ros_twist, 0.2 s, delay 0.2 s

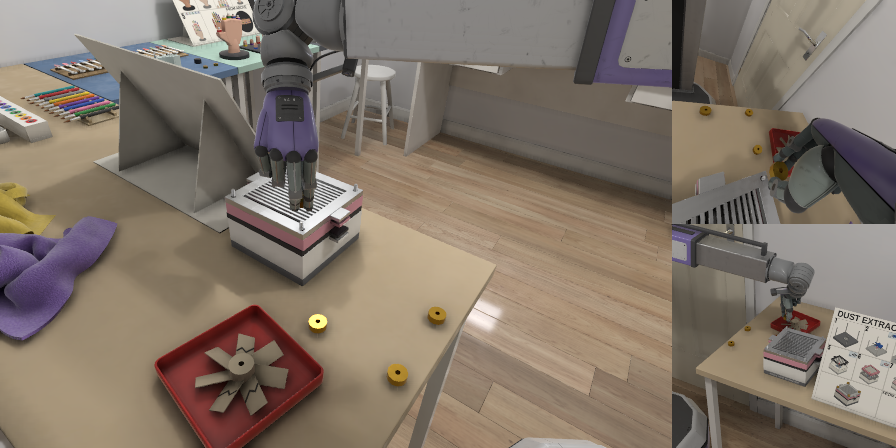R 669 125 918, 0 0 -100, -61 80 0, 17, tips 15 29 122, 24 62 123, 6 61 123, -8 28 64, -17 31 57. Base. Camera 391 517 1216, 40 -71 -58, -85 -52 5

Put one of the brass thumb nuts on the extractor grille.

twist: {linear: {x: 0.000, y: 0.000, z: 0.000}, angular: {x: 0.00, y: 0.00, z: 0.00}}
gripper: {position: 0.002}
thumb: {thumb_x: 0.000, thumb_y: 0.000, thumb_z: 0.000}
index: {index_x: 0.000, index_y: 0.000, index_z: 0.000}
middle: {middle_x: 0.000, middle_y: 0.000, middle_z: 0.000}
ring: {ring_x: 0.000, ring_y: 0.000, ring_z: 0.000}
little: {little_x: 0.000, little_y: 0.000, little_z: 0.000}
cmd_vel: {linear: {x: 0.000, y: 0.000}, angular: {z: 0.00}}
